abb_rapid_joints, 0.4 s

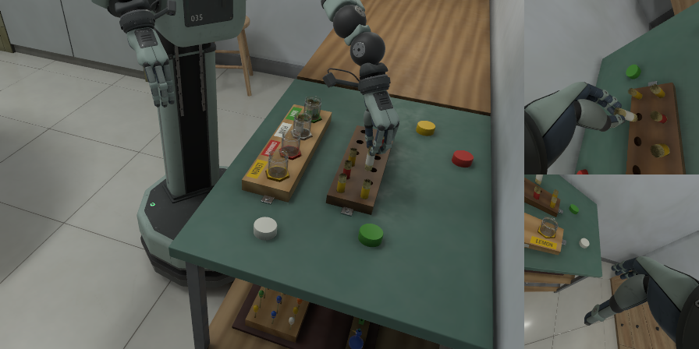R joints 152 51 46 117 62 -4 -29, 493 -265 231, 0 0 -100, 100 0 0, 81, tips 13 -10 103, 18 89 104, 3 90 105, -11 90 102. L joints 111 1 31 47 28 -23 -27, 720 114 115, -1 0 -100, -99 11 1, 10, tips 12 -28 105, 20 -51 106, 5 -50 106, -9 -34 53. Torso joints 669. Base. Camera 1319 -500 667, -69 39 -61, 48 88 3
T_ROB_R: MoveAbsJ [152.2,50.7,46.0,117.0,61.7,-3.5,-29.0], vmax, fine, tool0;
T_ROB_R: g_MoveTo 80.6;
T_ROB_R: Set_thumb [12.5,-10.3,103.3];
T_ROB_R: Set_index [17.8,89.0,104.3];
T_ROB_R: Set_middle [3.3,89.6,105.3];
T_ROB_R: Set_ring [-10.6,89.9,102.2];
T_ROB_L: MoveAbsJ [111.0,1.0,31.0,46.8,28.1,-23.3,-26.8], vmax, fine, tool0;
T_ROB_L: g_MoveTo 9.9;
T_ROB_L: Set_thumb [12.3,-28.1,105.2];
T_ROB_L: Set_index [20.5,-51.0,106.4];
T_ROB_L: Set_middle [5.2,-50.1,105.6];
T_ROB_L: Set_ring [-8.7,-34.1,52.5];
Set_torso [668.6];
Set_base [0.0,0.0,0.0];

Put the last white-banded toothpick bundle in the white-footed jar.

T_ROB_R: MoveAbsJ [152.1,50.7,46.0,116.9,61.7,-3.5,-29.0], vmax, fine, tool0;
T_ROB_L: MoveAbsJ [128.5,13.3,34.3,82.8,23.9,-12.5,-31.8], vmax, fine, tool0;
T_ROB_L: g_MoveTo 0.0;
T_ROB_L: Set_thumb [13.0,-35.6,103.6];
T_ROB_L: Set_index [19.6,-46.6,105.1];
T_ROB_L: Set_middle [5.1,-47.3,104.6];
T_ROB_L: Set_ring [-8.7,-35.1,51.1];
Set_base [0.0,-0.1,0.0];
